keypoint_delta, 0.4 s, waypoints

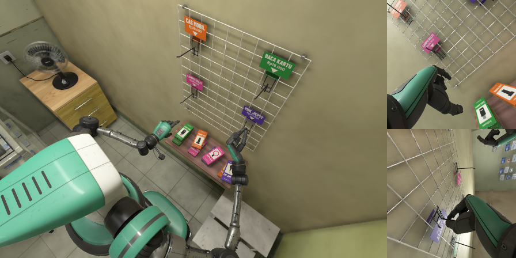R 235 753 452, 48 -62 62, -79 -1 61, 0, tips 15 38 125, 16 52 126, 6 44 64, -10 42 58, -22 41 52. L -102 924 575, 41 69 60, -51 72 -48, 52, tips 15 -1 125, 15 -92 126, 6 -43 74, -10 -40 66, -21 -39 60. Base. Camera 1131, 1 85 52, 100 -1 0

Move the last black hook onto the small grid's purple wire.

R506503505503498498496499503t500509497i501492497m500500500r501499501l501499500 L509509515507518449452542499t500500500i500500500m500500500r500500500l500500500 B500500500
